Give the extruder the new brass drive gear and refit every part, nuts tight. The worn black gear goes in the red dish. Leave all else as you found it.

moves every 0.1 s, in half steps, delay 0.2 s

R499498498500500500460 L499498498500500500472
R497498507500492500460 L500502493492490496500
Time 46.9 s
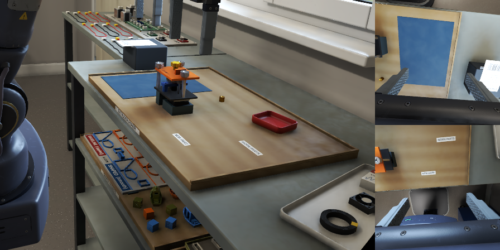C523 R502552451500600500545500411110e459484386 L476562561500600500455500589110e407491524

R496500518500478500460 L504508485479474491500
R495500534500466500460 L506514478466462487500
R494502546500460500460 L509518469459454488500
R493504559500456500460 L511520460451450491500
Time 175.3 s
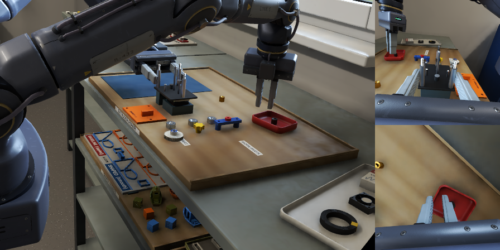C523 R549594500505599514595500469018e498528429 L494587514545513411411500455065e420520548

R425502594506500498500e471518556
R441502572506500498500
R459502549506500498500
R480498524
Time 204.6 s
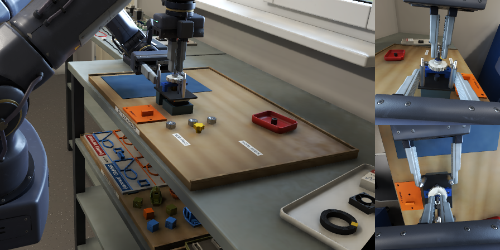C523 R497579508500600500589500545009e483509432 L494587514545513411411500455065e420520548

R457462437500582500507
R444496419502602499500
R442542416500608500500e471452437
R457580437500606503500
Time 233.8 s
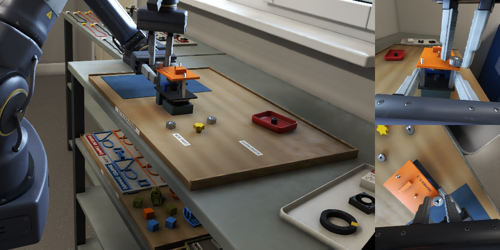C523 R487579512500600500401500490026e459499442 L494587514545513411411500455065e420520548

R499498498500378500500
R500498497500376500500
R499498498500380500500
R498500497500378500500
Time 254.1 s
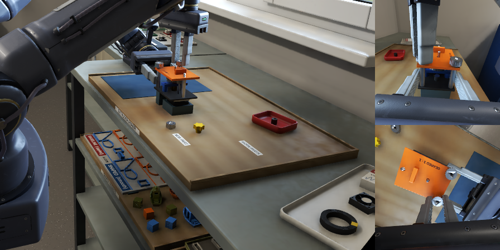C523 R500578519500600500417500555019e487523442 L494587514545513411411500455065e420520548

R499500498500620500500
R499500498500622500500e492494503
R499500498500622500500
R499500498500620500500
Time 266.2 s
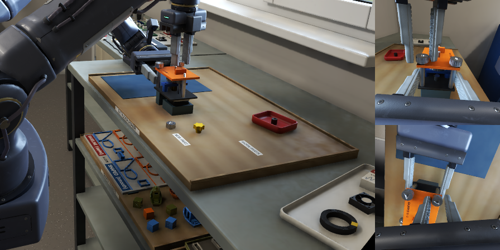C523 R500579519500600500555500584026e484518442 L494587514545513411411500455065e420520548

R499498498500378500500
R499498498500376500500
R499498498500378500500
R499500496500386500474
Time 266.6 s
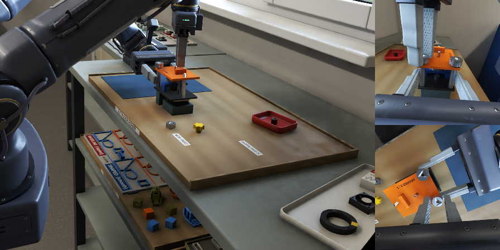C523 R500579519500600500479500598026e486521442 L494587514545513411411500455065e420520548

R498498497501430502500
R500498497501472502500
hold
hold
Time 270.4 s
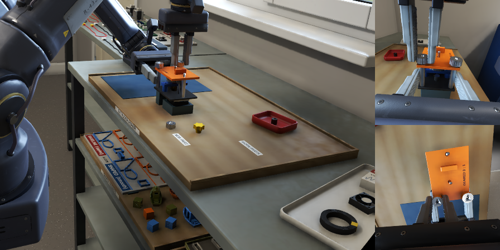C523 R500579519500600500408500460019e469509447 L494587514544513411410500456065e420520548

R499498498500532500500
hold
R499498498502504499500
hold
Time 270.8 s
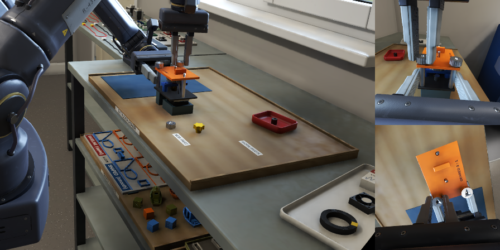C523 R500579519500600500402500479019e468509448 L494587514544513411410500456065e420520548

hold
R499498498500502500510
R499498498500502500508
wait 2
R500496497500500500500
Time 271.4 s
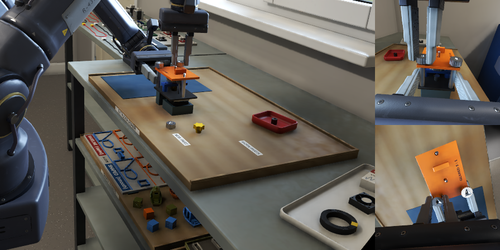C523 R500579519500600500402500480019e468509448 L494587514544513411410500456065e420520548

R500484497
R500470493500492500500
R497466475500452500500e512482472
R495470452500410500500
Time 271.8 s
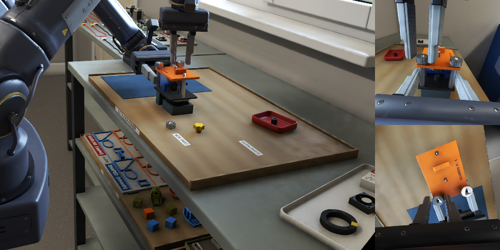C523 R500578519500600500402500480027e468509448 L494587514544513411411500455065e420520548

R495476432500392500500
R494484420500386500500
R494492413500384500500
R494500413500382500500
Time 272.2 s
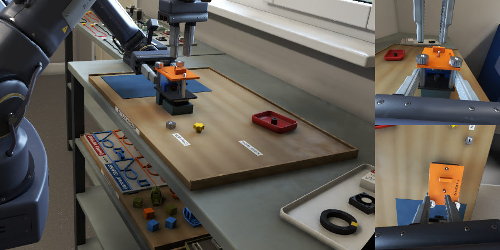C523 R499572510500600500426500432027e470502438 L494587514544513411411500455065e420520548

R493512416500384500500
R493522419498384501500e525490425
R493534426498386501500e526500434
R495546432500384500500e528506443
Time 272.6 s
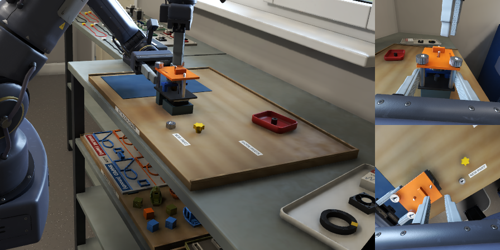C523 R498572492501600500504500400027e474495419 L494587514544513411411500455065e420520548

R496558446500386500500
R495564459498386501500
R497564472498384501500
R498556484500384500500
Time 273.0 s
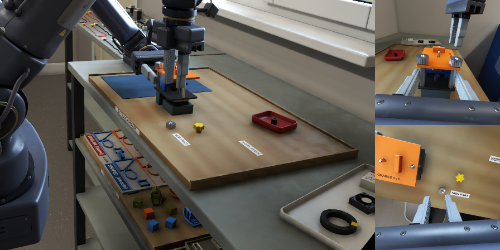C523 R497584478500600500583500445027e481496406 L494587514544513411411500455065e420520548

R499544491500384500500
R498530497500392500500
R499514498500432500500
R499504498500476500500
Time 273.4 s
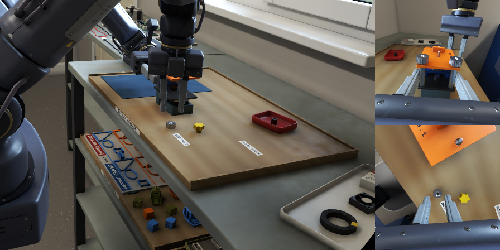C523 R497594475500600500599500517027e487501405 L494587514544513411411500455065e420520548

hold
hold
R500510497e510510500
R500522497
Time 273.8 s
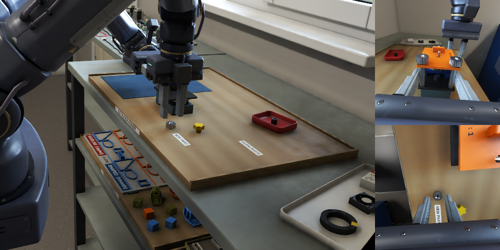C523 R497596475500600500589500546027e489503404 L494587514544513411411500455065e420520548

R499528498
R499522498
R499512498
R499504498
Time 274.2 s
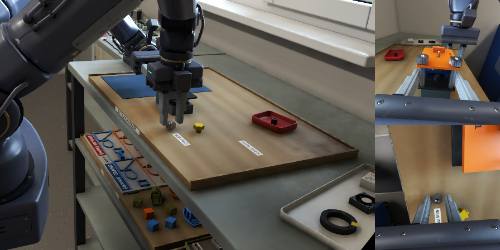C523 R497601475500600500589500545027e491506405 L494587514544513411411500455065e420520548

hold
R499500498502500499473
hold
R499498498500500500500
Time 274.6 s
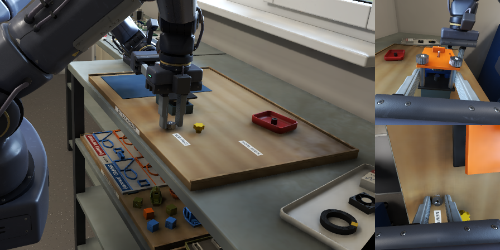C523 R497602475500600500589500545027e491506406 L494587514544513411411500455065e420520548

R499498498
hold
hold
hold
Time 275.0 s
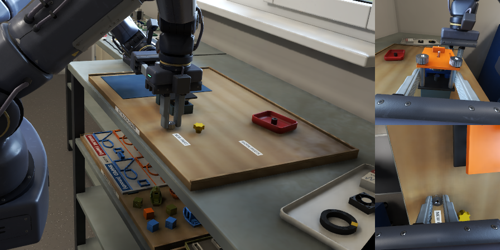C523 R497602475500600500589500545019e491506406 L494587514544513411411500455065e420520548

hold
R500480500500492500500
R500456503500486500500
R503430510500484500500
R505412521500484500500
R510402542500482500500
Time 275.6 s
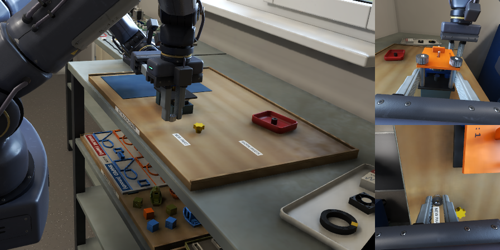C523 R497594476500600500585500552019e490504404 L494587514544513411411500455065e420520548

R515408558500482500500
R518426573500484500500
R520450575500484500500
R515482561500484500500
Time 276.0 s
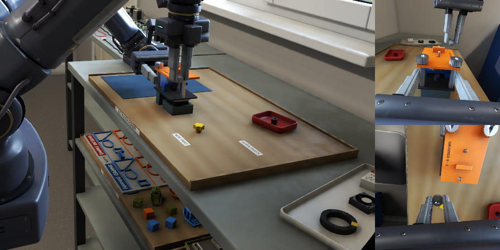C523 R500576486500600500579500562019e488503408 L494587514545513411411500455065e420520548

R509510540502484499500
R506514518
hold
hold
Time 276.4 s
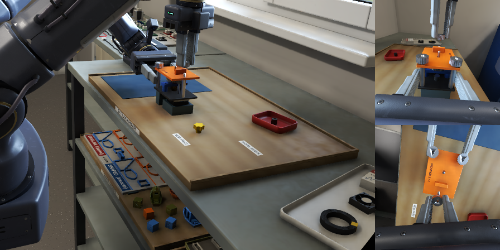C523 R503574497499600500571501570019e489508420 L494587514545513411411500455065e420520548

hold
R499506498
R499512498
R499514498
R498512497
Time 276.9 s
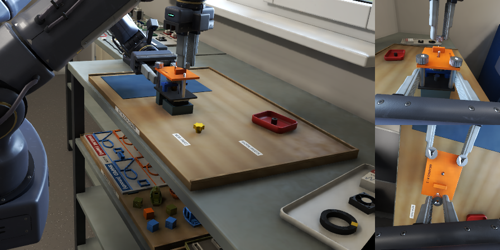C523 R503574498500600500571500570019e489508421 L494587514545513411411500455065e420520548

R498510497
R499508498
R499506498
R499504498
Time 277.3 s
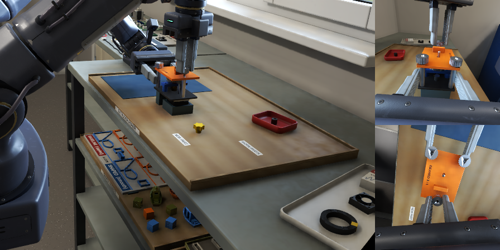C523 R502577498500600500571500570019e489509421 L494587514545513411411500455065e420520548

R499502498
hold
hold
R499500498500534500500e500502503
R499500498500570500500
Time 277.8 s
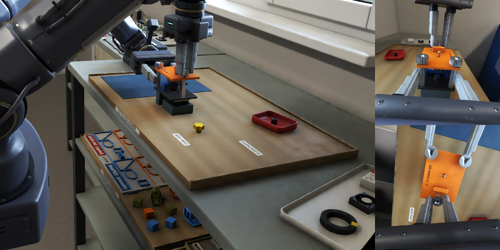C523 R503578498500600500571500570019e490509421 L494587514545513411411500455065e420520548

R499500498500584500500
R499500498500578500510
R499500498500550500507
R500500500500518500500
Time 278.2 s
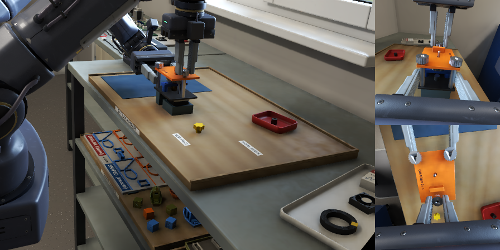C523 R502578498500600500593500537019e488508421 L494587514545513411411500455065e420520548

hold
hold
hold
hold
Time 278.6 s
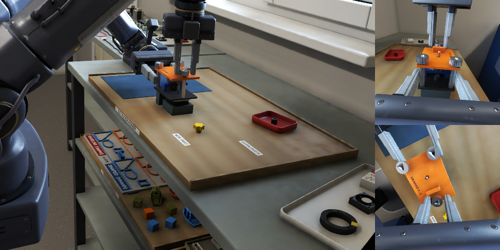C523 R503579498500600500599500515026e487507422 L494587514545513411411500455065e420520548

hold
R498486497
R498474497500492500500
R499480498500456500500
R499492498500416500500
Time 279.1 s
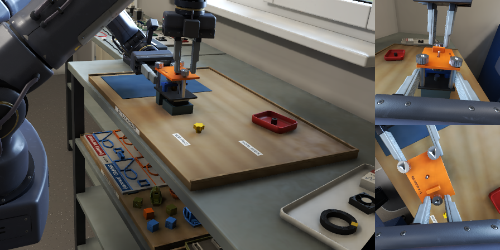C523 R502576498500600500598500517026e486506422 L494587514545513411411500455065e420520548

R500500497500394500500e524522495
R499500498500392500483
R500500497500392500500
R499500498502394499500
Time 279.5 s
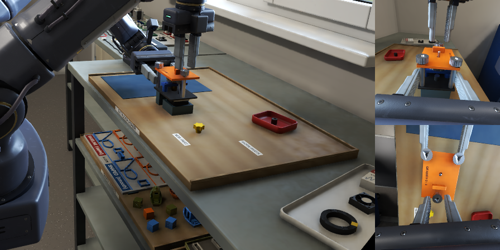C523 R502575498500600500571500570026e489508421 L494587514545513411411500455065e420520548

R499500498502394499500
R498500497500390500500e519524499
R499500498500392500500
R499500498500392500500
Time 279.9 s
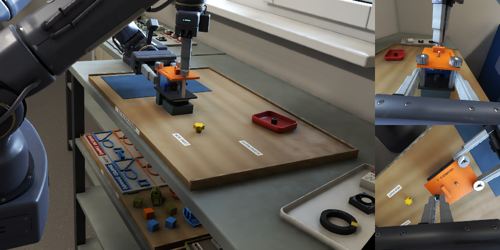C523 R502575498500600500500500600008e492512420 L494587514545513411411500455065e420520548

R499500498500392500500
R500500497500398500500e516524501
R499498498500438500500
R499498498500478500500
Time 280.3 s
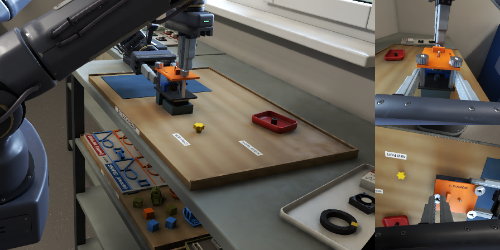C523 R502576498500600500428500570008e495516420 L494587514545513411411500455065e420520548

hold
hold
R498514497
R499526498500508500500
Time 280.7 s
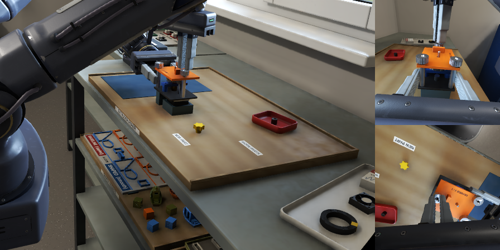C523 R502575498500600500417500555008e497518420 L494587514545513411411500455065e420520548

R500522497500550500500
R500522497500594500500
R500522497500616500500e491490501
R500522497500622500500e492490503
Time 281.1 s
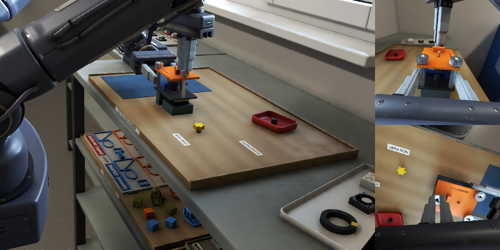C523 R502576498500600500433500574008e496517420 L494587514545513412411500455065e420520548

R500522497498624501500e489488505
R499522498498626501500e487488507
R499522498500626500500
R499522498500622500500
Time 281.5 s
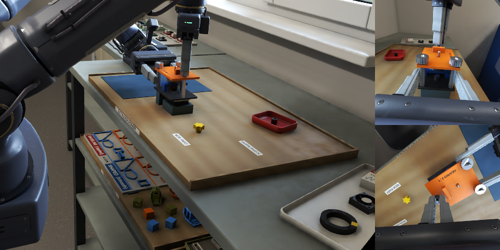C523 R502576498500600500515500599008e493513420 L494587514545513412411500455065e420520548

R499522498500624500500
R499522498500624500500
R499522498500624500500
R499522498500622500500e487490509
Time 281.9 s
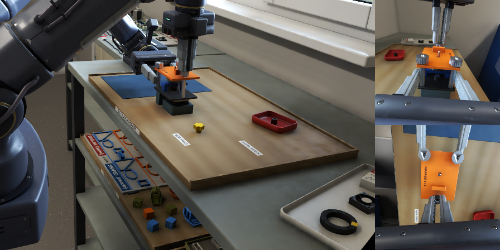C523 R503576498500600500587500550008e489509421 L494587514545513412411500455065e420520548

R499522498500624500500
R499522498500622500500
R499522498500624500500
R499522498500624500500
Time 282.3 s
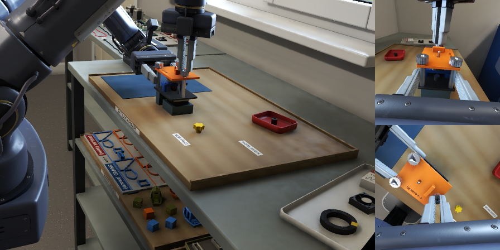C523 R503576498500600500593500464008e485505422 L494587514545513412411500455065e420520548

R499522498500622500500
R500522500500624500500e483494515
R500522500500622500500
R500522500500624500500
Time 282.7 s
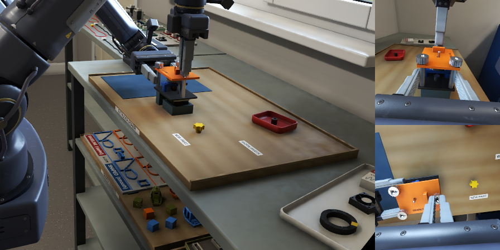C523 R502576498500600500530500404008e479501425 L494587514545513412411500455065e420520548

R500522500500624500500
R500522500500626500500
R500522500500624500500
R499522498500624500500e480496517
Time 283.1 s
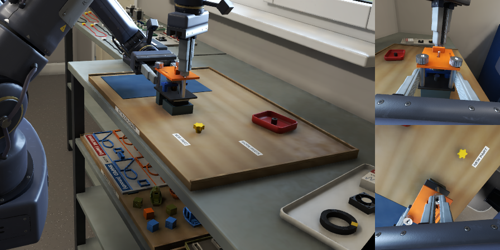C523 R502577498500600500444500417008e474498427 L494587514545513412411500455065e420520548

R499522498500622500500e482498516
R500522497500616500500
R500522497500574500500
R500522497500528500500
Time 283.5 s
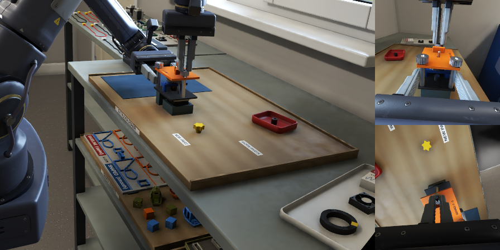C523 R502577498500600500400500492008e469497430 L494587514545513412411500455065e420520548

hold
hold
R499508498500450500500
R499496498500400500500
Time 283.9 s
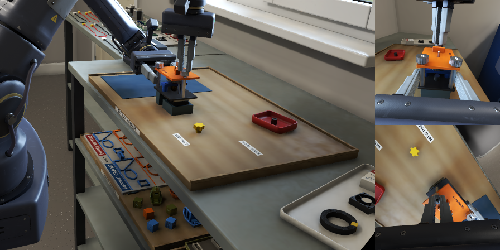C523 R502577498500600500401500514008e467496431 L494587514545513412411500455065e420520548

R500492497500378500500
R499494498500378500500
R499498498500380500500
R499498498500378500500
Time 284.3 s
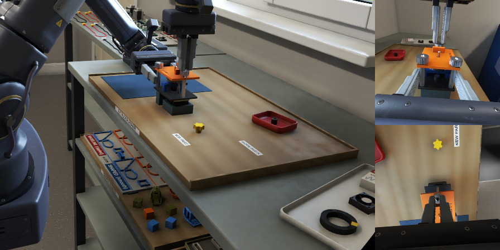C523 R503576498500600500415500448008e470497429 L494587514545513411411500455065e420520548

R499498498501380502500e531514485
R498500497501378502500
R499500496500380500500
R500500497500380500500
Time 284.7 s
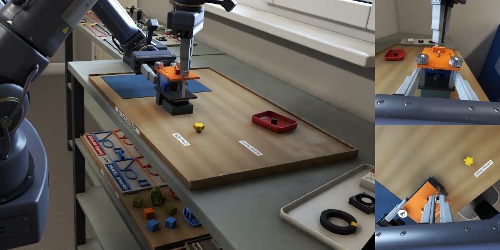C523 R502576498500600500500500400008e477500425 L494587514545513411411500455065e420520548

R499500498500378500500
R499500498500380500500
R499500498500378500500e527520490
R500500497500380500500
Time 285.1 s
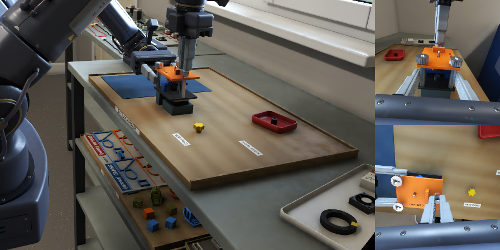C523 R502576498500600500570500429008e480502424 L494587514545513411411500455065e420520548

R500500497500378500500
R499498498500378500500
R499498498500378500500
R498500497500382500500e525524494
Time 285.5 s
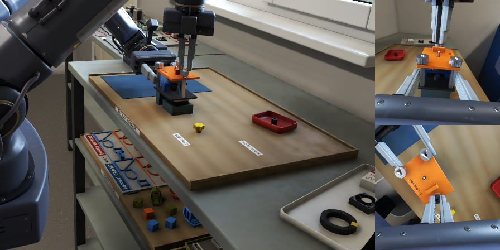C523 R503576498500600500599500511008e485505422 L494587514545513411411500455065e420520548

R498500497500378500500
R499500498500378500500
R499500498500378500500
R499500498501376502500
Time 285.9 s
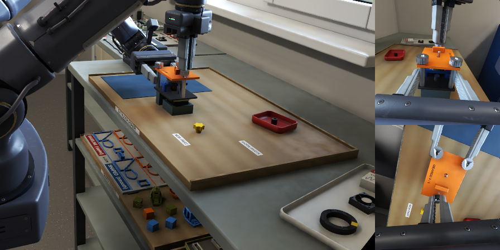C523 R502576498500600500555500584008e490510421 L494587514545513411411500455065e420520548

R499500498500378500500e520526498
R500500497500380500500
R500498497500380500500
R499500498500384500500
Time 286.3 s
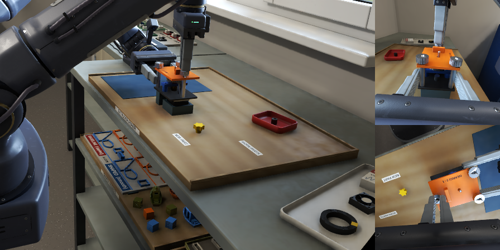C523 R502576498500600500468500595008e494514420 L494587514545513411411500455065e420520548

R499500498500428500500
R499500498500476500500
R499498498
hold
